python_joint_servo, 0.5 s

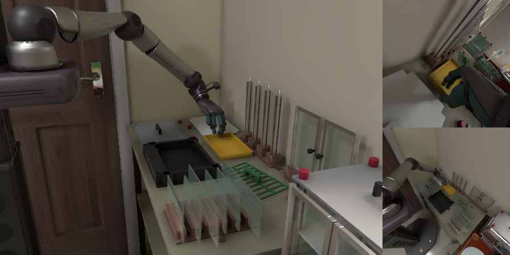R joints -40 93 -26 42 -20 64 121, 646 174 31, 5 -16 -98, 29 -94 17, 19, tips 15 30 125, 23 63 125, 6 64 125, -10 40 66, -22 39 59. Torso joints 839. Base. Camera 193 -962 506, 27 90 -35, 96 -29 -1
arm.servo_j([-0.699, 1.615, -0.454, 0.732, -0.342, 1.125, 2.117])
arm.gripper.move(0.019)
arm.move_thumb(0.015, 0.030, 0.125)
arm.move_index(0.023, 0.063, 0.125)
arm.move_middle(0.006, 0.064, 0.125)
arm.move_ring(-0.010, 0.040, 0.066)
arm.move_little(-0.022, 0.039, 0.059)
torso.move(0.839)
base.move(0.000, 0.000, 0.000)

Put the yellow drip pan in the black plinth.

arm.servo_j([-0.695, 1.640, -0.453, 0.707, -0.340, 1.127, 2.123])
arm.gripper.move(0.010)
arm.move_thumb(0.016, 0.033, 0.124)
arm.move_index(0.021, 0.055, 0.123)
arm.move_middle(0.004, 0.055, 0.123)
arm.move_ring(-0.010, 0.040, 0.067)
arm.move_little(-0.021, 0.039, 0.059)
